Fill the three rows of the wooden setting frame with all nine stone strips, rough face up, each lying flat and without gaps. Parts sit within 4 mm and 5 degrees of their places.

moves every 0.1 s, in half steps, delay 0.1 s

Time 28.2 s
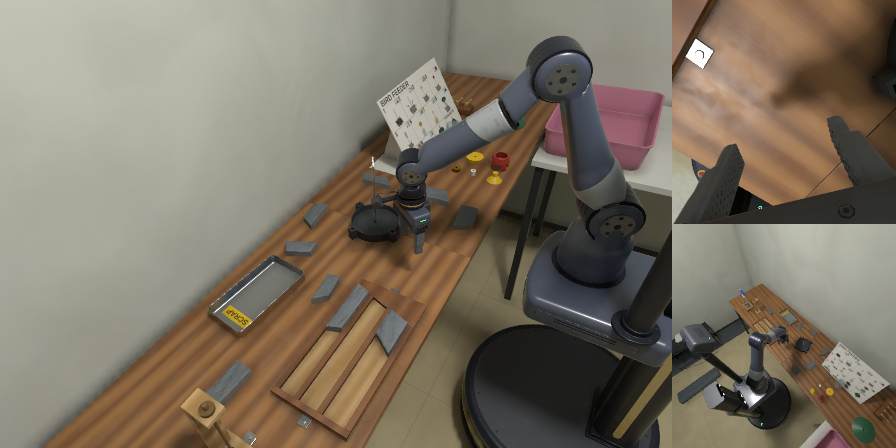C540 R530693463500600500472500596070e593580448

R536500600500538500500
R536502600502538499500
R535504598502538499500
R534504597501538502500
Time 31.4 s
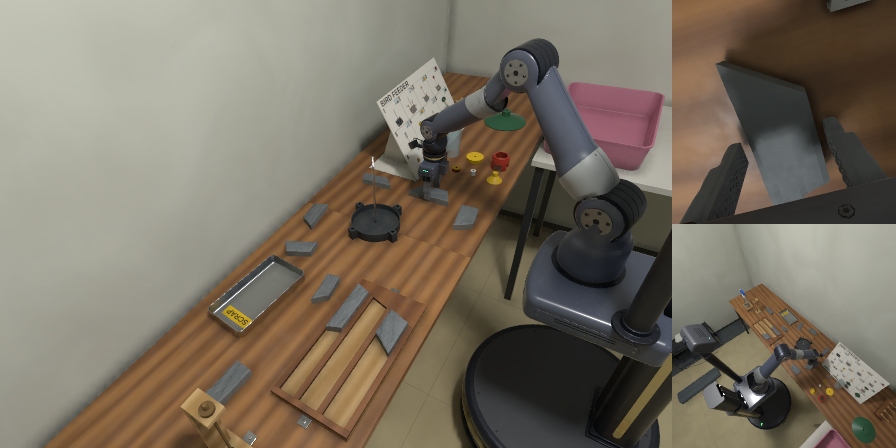C540 R556711533500600500555500583062e595595487

R502500499
R502498499501500502460
R502498499501500502460
R502498499500500500460
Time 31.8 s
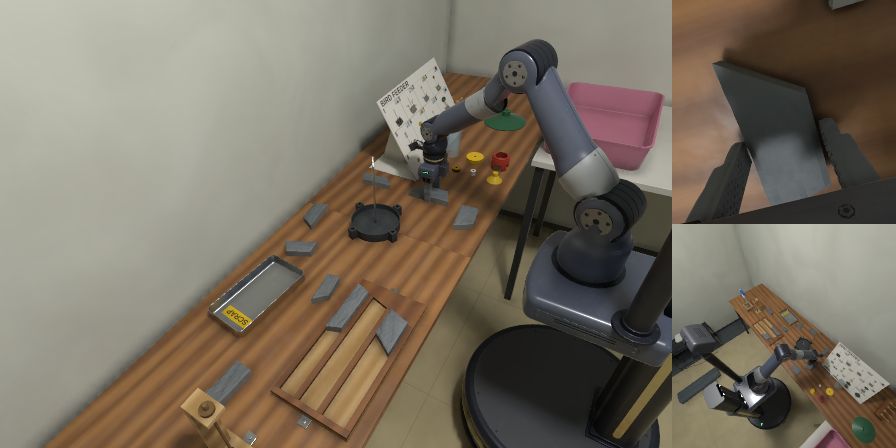C540 R556712533499600500555500583052e595595487

R502498499500500500490
R502498499500500500490
R502498499500500500490
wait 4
R500484500
R499468494
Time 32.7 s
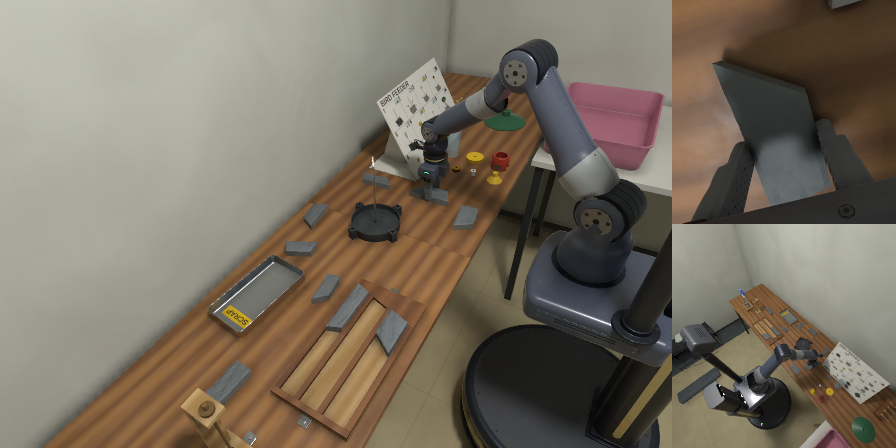C540 R556712533499600500555500583052e595595487

R489450471500502500500
R481438446500506500500
R472442423500512500500
R465454409498520501500
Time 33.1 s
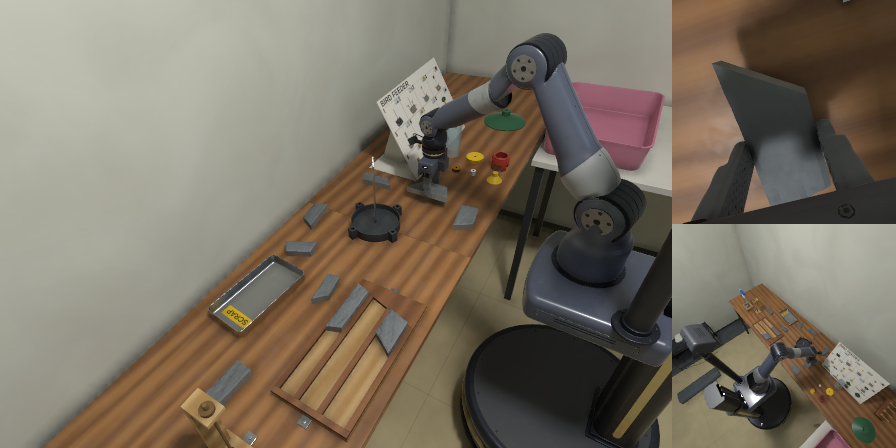C540 R553701525500600501558500581052e598587477

R461466402498526501500
R462472399497532502500
R462476396497534502500
R461478397498534501500
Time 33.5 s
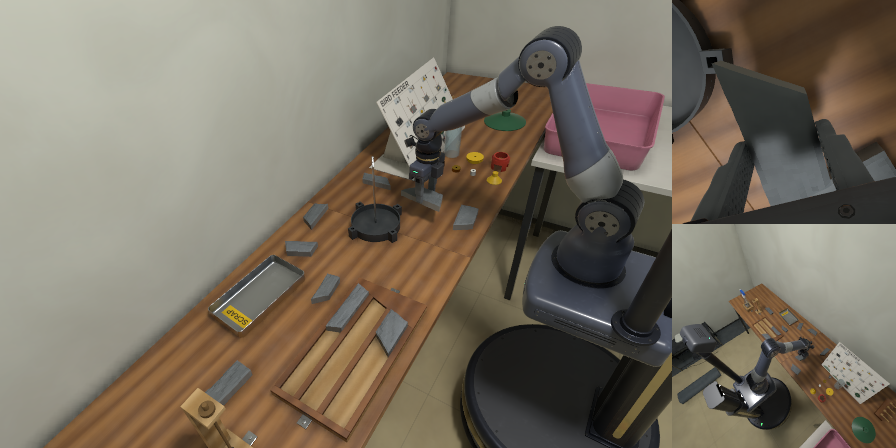C540 R545695506499600500572501570052e598583467

R461480397498534501500
R461484397497536502500
R460486396498536504500
R461488397498534504500
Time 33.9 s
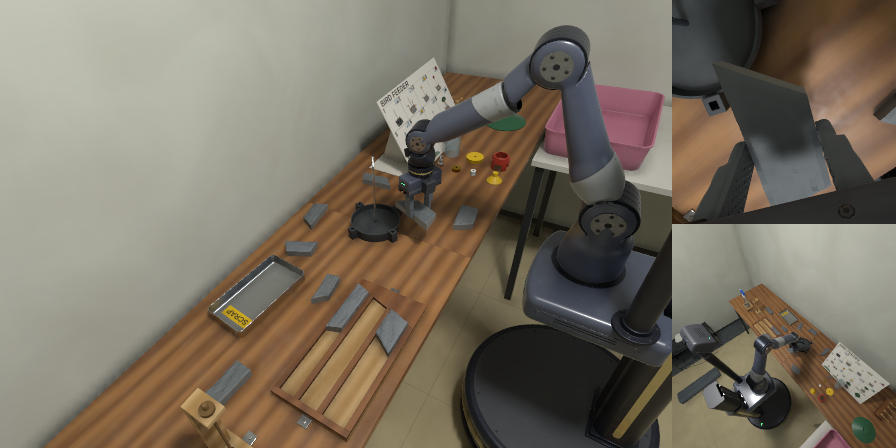C540 R535691481497600499589503546052e597579454

R461490397499534503500
R461492397498536501500
R461494397498534504500
R460496396498534504500
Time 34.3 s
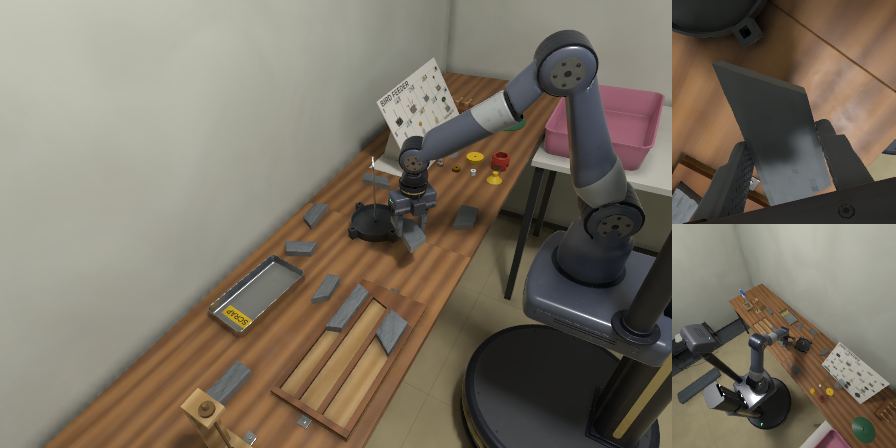C540 R527689459495600499598505521052e594579445

R461498397499536503500
R460500400499536503500
R460502400499534503500
R461502397499534503500
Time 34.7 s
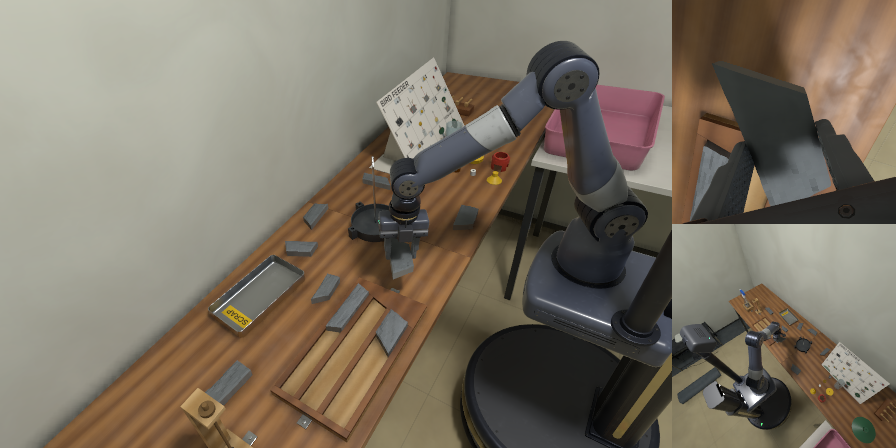C540 R519689439493600500600507498052e590581438

R462502399499534503500
R460502400500536504500
R461504402500536504500
R462506399499534503500
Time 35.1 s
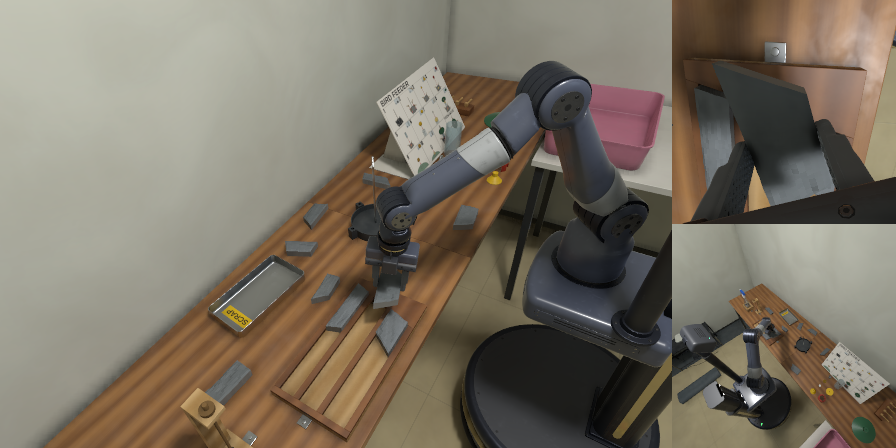C540 R510691417492600503596509473052e584586428

R461508397499532503500
R463512401501528502500
R466514406501522502500
R469518418499514503500
